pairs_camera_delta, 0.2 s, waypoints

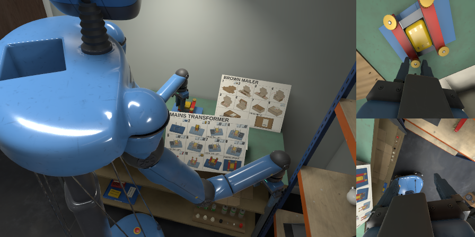R 371 325 1084, -4 76 65, 38 62 -69, 94. L 13 -79 1576, -4 76 65, 62 53 -58, 33. Base. Camera 1936, 4 -76 -65

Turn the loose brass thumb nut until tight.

L: position x=+0 y=+1 z=+0 rotation rx=+1.1 ry=-20.8 rz=-18.0 | base forward=+0 left=+0 turn_left=+0.0
